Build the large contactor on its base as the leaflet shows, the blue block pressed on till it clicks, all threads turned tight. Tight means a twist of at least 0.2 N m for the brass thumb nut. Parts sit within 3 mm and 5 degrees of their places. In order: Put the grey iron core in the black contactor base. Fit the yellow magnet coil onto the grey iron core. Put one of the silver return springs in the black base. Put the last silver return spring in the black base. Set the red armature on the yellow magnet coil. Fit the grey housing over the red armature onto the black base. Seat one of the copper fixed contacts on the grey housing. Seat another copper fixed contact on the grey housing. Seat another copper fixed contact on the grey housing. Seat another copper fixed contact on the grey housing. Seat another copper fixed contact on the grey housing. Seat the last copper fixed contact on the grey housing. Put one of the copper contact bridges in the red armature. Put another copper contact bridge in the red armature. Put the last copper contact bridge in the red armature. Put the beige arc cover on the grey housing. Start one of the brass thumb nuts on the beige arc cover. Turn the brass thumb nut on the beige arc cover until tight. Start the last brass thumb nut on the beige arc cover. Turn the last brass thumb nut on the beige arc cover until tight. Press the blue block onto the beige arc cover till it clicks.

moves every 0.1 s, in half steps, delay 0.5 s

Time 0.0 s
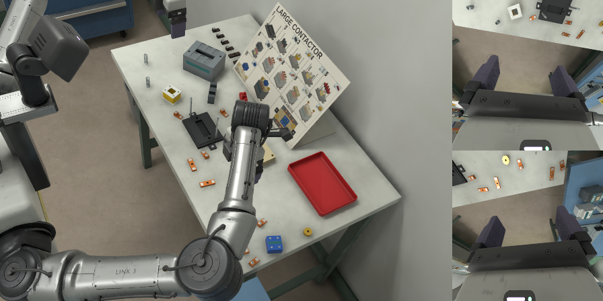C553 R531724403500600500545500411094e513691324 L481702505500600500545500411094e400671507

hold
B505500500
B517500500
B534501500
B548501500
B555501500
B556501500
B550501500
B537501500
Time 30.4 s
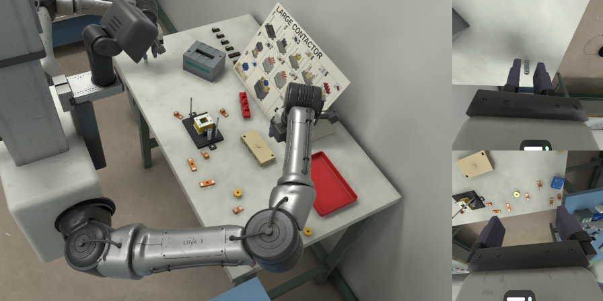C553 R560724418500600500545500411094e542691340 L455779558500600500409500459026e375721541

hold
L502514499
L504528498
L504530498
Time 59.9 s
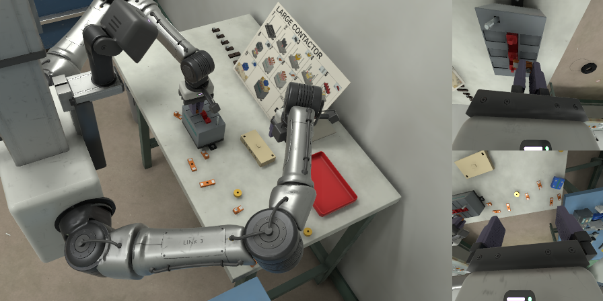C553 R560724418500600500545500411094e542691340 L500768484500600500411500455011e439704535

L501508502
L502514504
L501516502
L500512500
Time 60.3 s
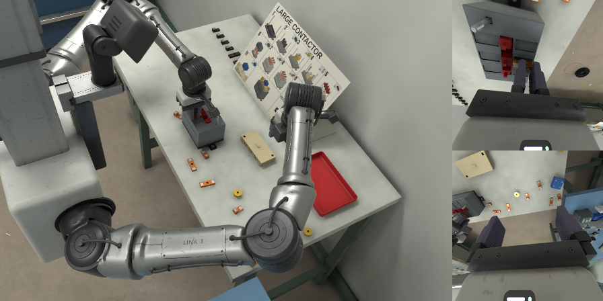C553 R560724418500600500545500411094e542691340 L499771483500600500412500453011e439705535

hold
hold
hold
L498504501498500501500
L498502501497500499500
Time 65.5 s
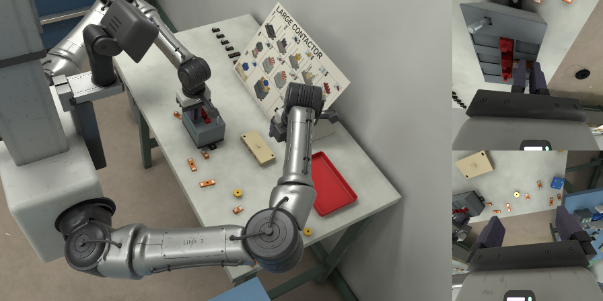C553 R560724418500600500545500411094e542691340 L499773483501600498412500453011e438707536

L500498500
L500492500
L502490499
hold
L500498500
hold
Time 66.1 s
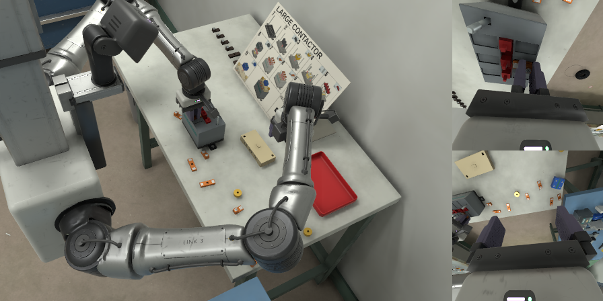C553 R560724418500600500545500411094e542691340 L499773483501600499412500453011e439707535

hold
hold
L500504500
L502508499
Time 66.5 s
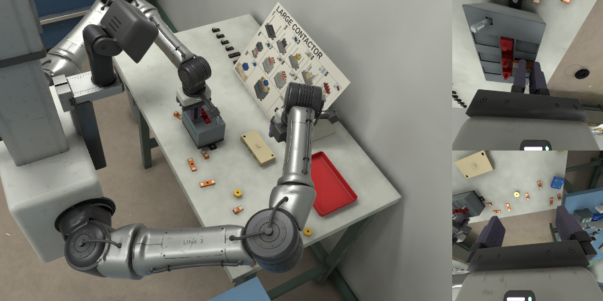C553 R560724418500600500545500411094e542691340 L500772483501600498412500453011e438707535

L502510499
L500510500499500498500
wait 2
L500506500
L500504500
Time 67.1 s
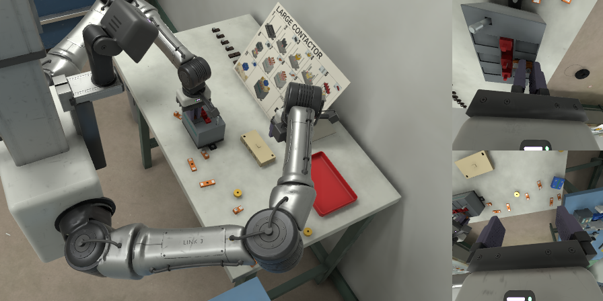C553 R560724418500600500545500411094e542691340 L500773483501600498412500453011e439708535

L498504501
hold
hold
hold
L498506501
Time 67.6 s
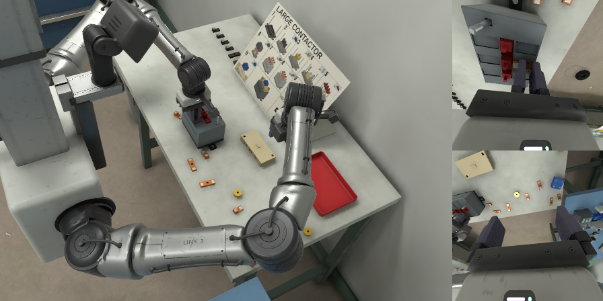C553 R560724418500600500545500411094e542691340 L500773483502600498412501453011e438708536

L500508500
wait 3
L497506499
L497504499
L497504499498500501500
L499504498
hold
L502504499
hold
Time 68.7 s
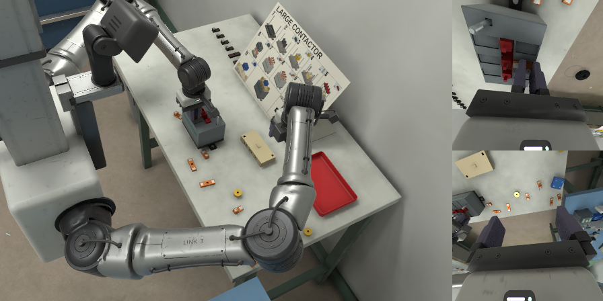C553 R560724418500600500545500411094e542691340 L500773483502600498412501453011e438708536

L501504502
L496504502
hold
L496504500
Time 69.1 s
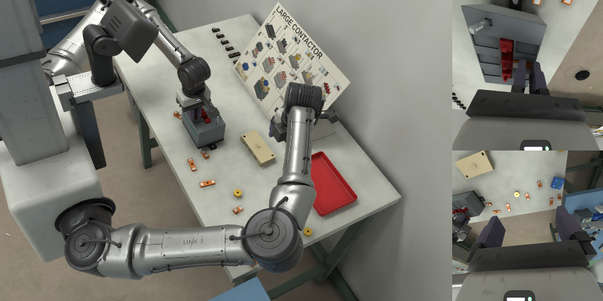C553 R560724419500600500545500411094e542691340 L500773483502600497412500453011e438708536

hold
L497506499
L499508498
hold
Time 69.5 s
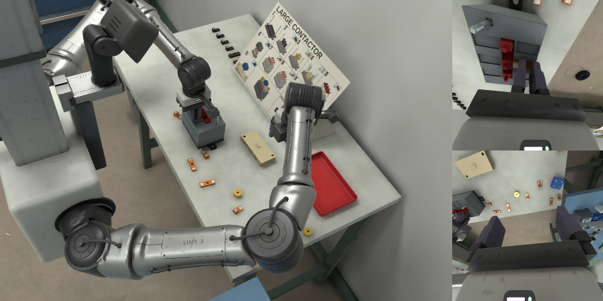C553 R560724418500600500545500411094e542691340 L500773483502600497412501453011e438708536

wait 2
L499506498
L498504496
L500502496
L501502497e505492496
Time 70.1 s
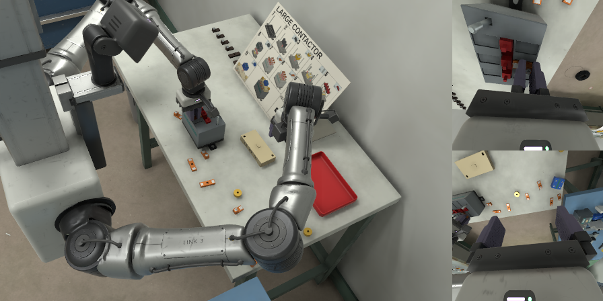C553 R560724419500600500545500411094e542691340 L500773483502600497412501453011e438708536

L502504499e500494500
L501504502
hold
L499504503
L496504502
L496504500
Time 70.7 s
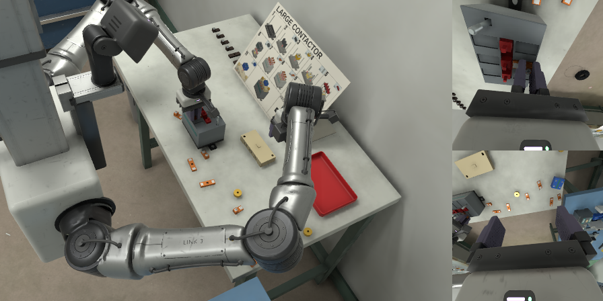C553 R560724418500600500545500411094e542691340 L500773483502600497412500453011e438707535

L497504497
L498504496
hold
L499506498
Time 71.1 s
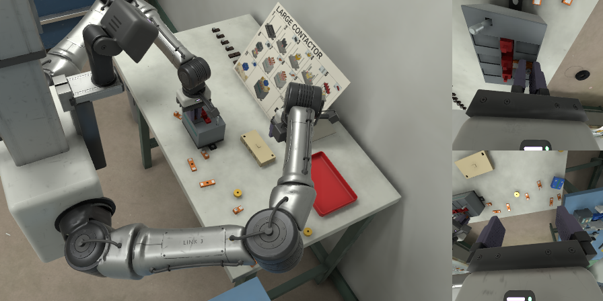C553 R560724418500600500545500411094e542691340 L500773483502600497412501453011e438707536

L500508500
hold
hold
L500502500
L499498498
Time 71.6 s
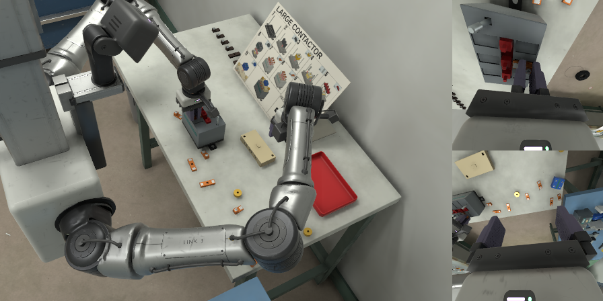C553 R560724418500600500545500411094e542691340 L500773483502600497412501453011e438707536

L499496498
L499494498
L499496498499500498500
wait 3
L500502500
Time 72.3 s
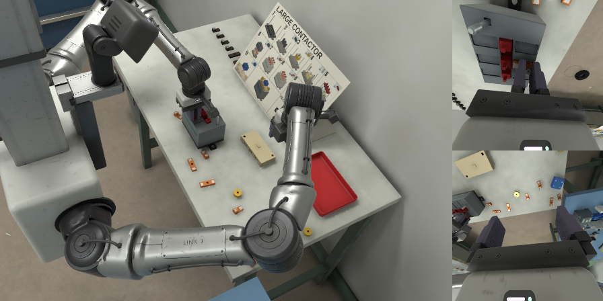C553 R560724418500600500545500411094e542691340 L499773483502600497412500453011e438707536

L501504502501500502500
L500508500
L500508500
hold
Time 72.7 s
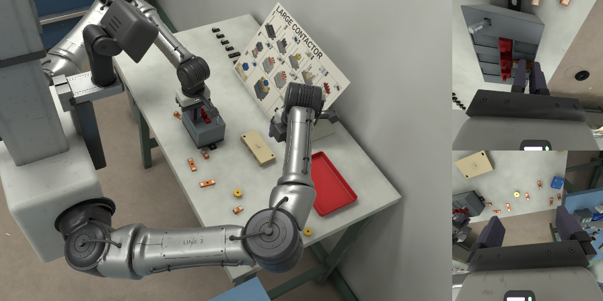C553 R560724418500600500545500411094e542691340 L499772483502600497412501453011e438707536

L500506500500500500500
hold
hold
L498504501501500502500
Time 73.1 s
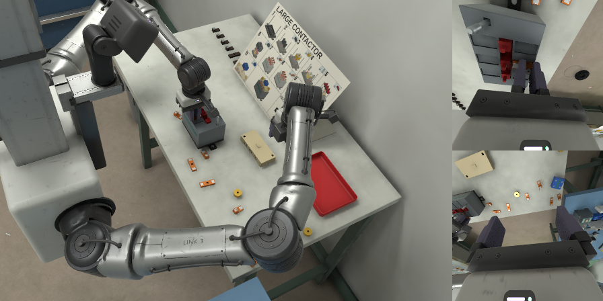C553 R560724419500600500545500411094e542691340 L499773483502600497412500453011e438708536

L498502501503500503500
L497502499
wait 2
L497504499
L498504501
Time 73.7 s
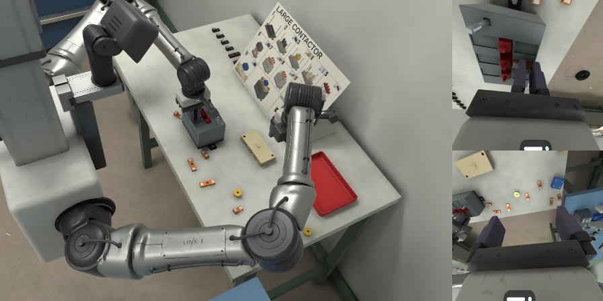C553 R560724418500600500545500411094e542691340 L499773483502600498412501453011e438707536

L500506500
hold
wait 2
L498504501
L498502501501500502500
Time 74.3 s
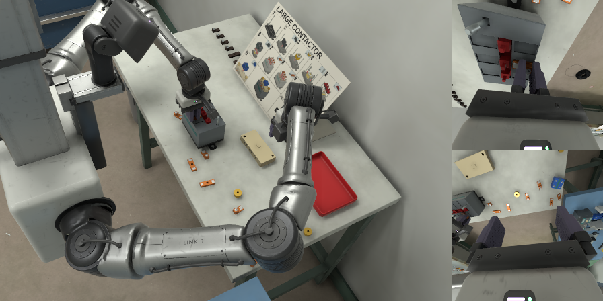C553 R560724418500600500545500411094e542691340 L499773483502600499412501453011e439707535

hold
L499502498
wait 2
L500502500
L501502502
hold
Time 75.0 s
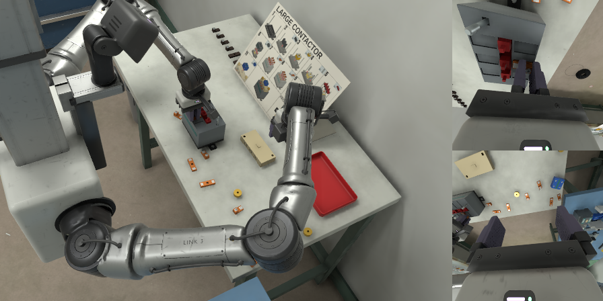C553 R560724418500600500545500411094e542691340 L499773483501600500412501453011e439707535

L499502503
hold
L498502501
L497504499
L499506498
hold
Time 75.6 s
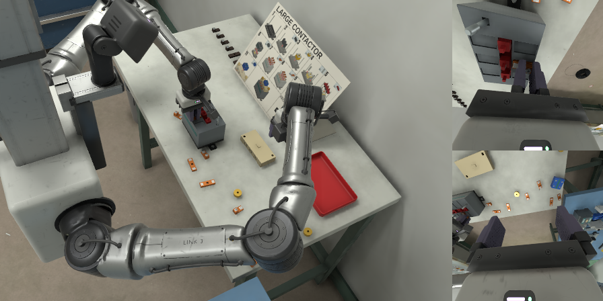C553 R560724418500600500545500411094e542691340 L499773483501600500412501453011e439707535

hold
hold
L499504498501500502500
L498502496
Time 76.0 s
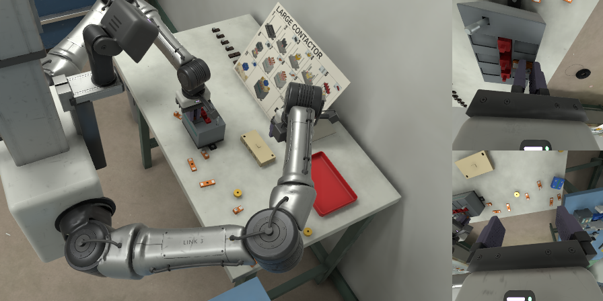C553 R560724419500600500545500411094e542691340 L499773483501600500412501453011e439707535

L501502497
L502502499
hold
L502500504
L500500504
L497500503
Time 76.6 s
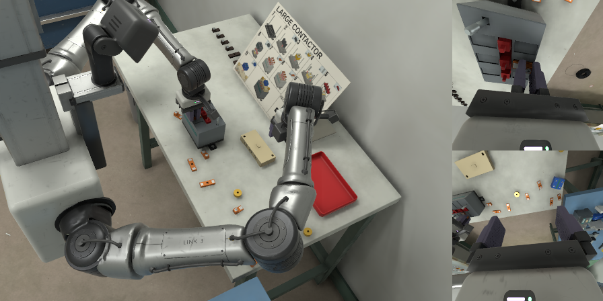C553 R560724418500600500545500411094e542691340 L499773483501600501412501453011e440707535

L497498499
L497498497
L500500496501500502500
hold
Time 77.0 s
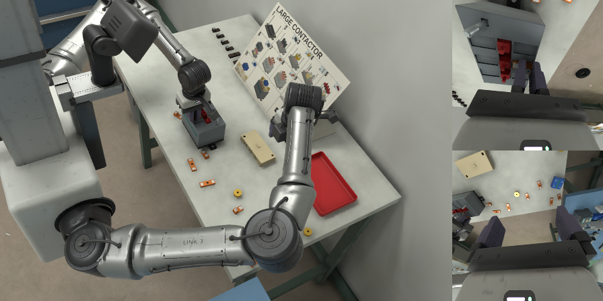C553 R560724418500600500545500411094e542691340 L499774483500600500412501453011e439707535

L502502499
L501504502
hold
hold
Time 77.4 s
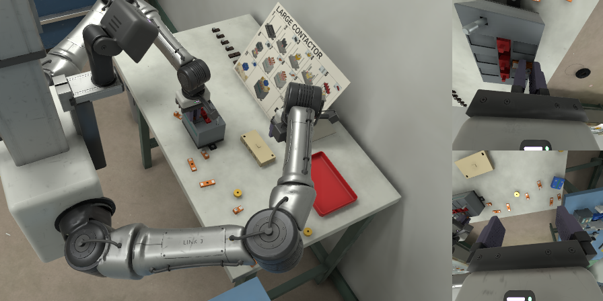C553 R560724418500600500545500411094e542691340 L499773483501600500412501453011e439707535

L500500500
hold
hold
hold
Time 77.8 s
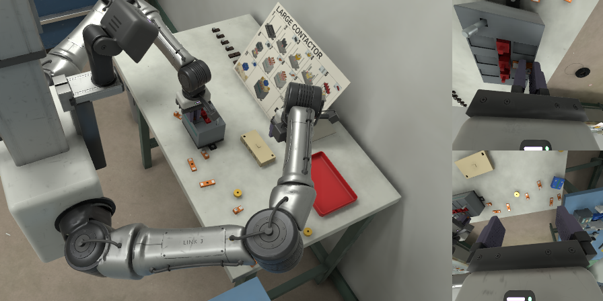C553 R560724418500600500545500411094e542691340 L499774483500600500412500453011e440707535

L500500500500500500510
L500500500500500500505
hold
hold
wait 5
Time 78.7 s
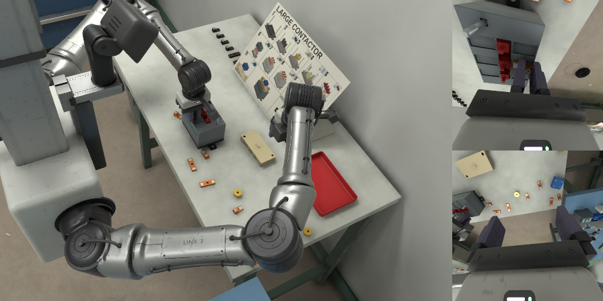C553 R560724418500600500545500411094e542691340 L499774483500600501412500453021e440707535

hold
L498482501
L496464506499496498510
L484446523497486497500
L466444541494474496500
L452460559490462493500
L448486565490456493500e396514531
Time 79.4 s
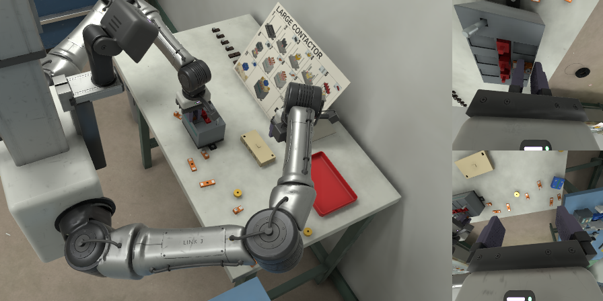C553 R560724418500600500545500411094e542691340 L499773483500600501412500453016e440707535

L454526555490462493500e412526524
L466560541493472494500e437536517
L473592534496476495500e457548512
L477602532497478497500e465548511
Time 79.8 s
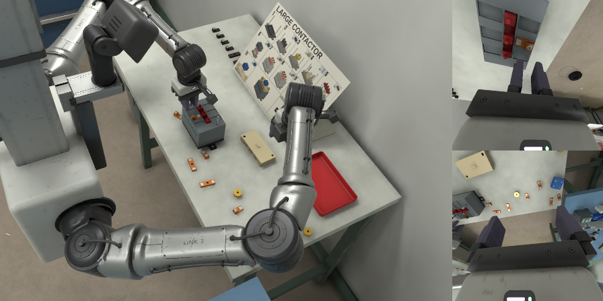C553 R560724418500600500545500411094e542691340 L493762490504600497421501439026e426705539

L479592527497482497500e474538505
L484568518498488496500e482526504
L491542510e492518501
L497524503e496512502
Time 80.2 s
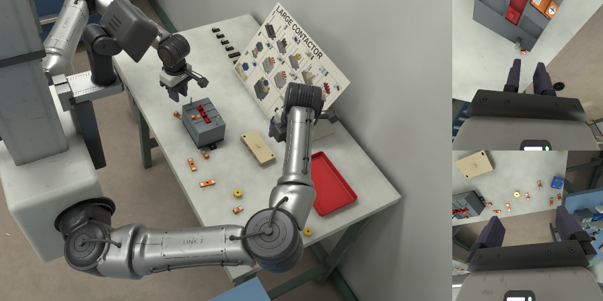C553 R560724418500600500545500411094e542691340 L486773500509599493437500422026e412712543

L501514502500498500500e500510500
Le500504500
hold
hold
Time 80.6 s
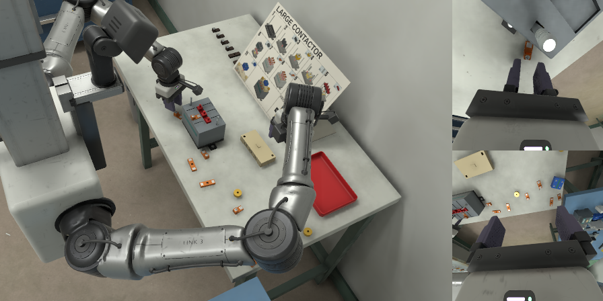C553 R560723418500600500545500411094e542690340 L482788504512599492445500417026e408718544

L500512500
L500524500
L500526500
L500518500
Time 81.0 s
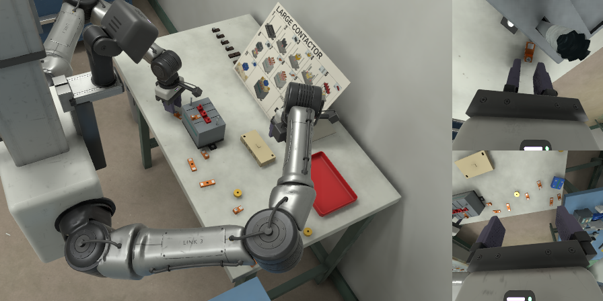C553 R560724418500600500545500411094e542691340 L482789504512599492446500416026e408719544

L500510500
hold
hold
L500500500500500500481
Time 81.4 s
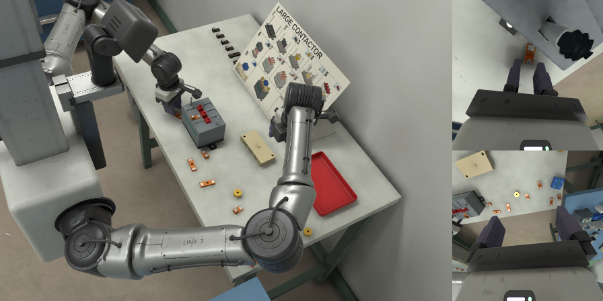C553 R560724418500600500545500411094e542691340 L482793504512599492446500416026e409721544

hold
hold
hold
hold
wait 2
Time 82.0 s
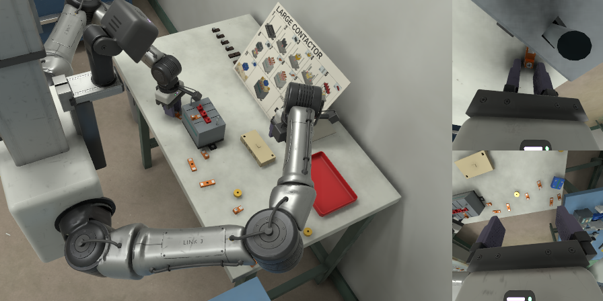C553 R560724418500600500545500411094e542691340 L482794504512599492446500416026e409721544

hold
L500482500
L500462500
L500432500
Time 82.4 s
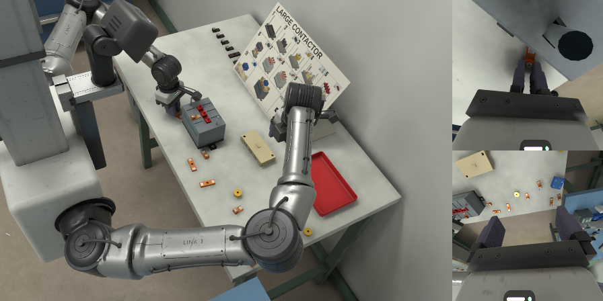C553 R560724418500600500545500411094e542691340 L482794504512599492446500416013e409721544

L500410500500498500500e486462498
L505394496500490500500
L510392487500476500500
L518406477500458500500
L523424468500446500500
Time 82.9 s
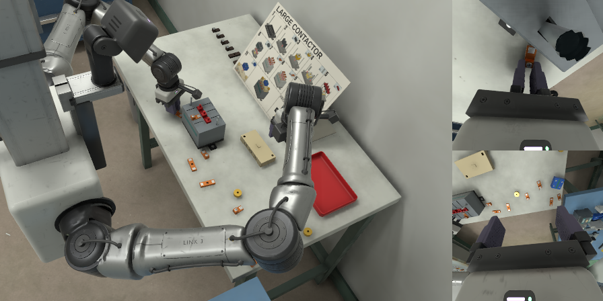C553 R560724418500600500545500411094e542691340 L482789504512599493446500416013e407719544

L524452465500440500500e540464491
L524476465498438501500e543468489
L524496465498438501500e551472486
L523508463500436500500e555482486
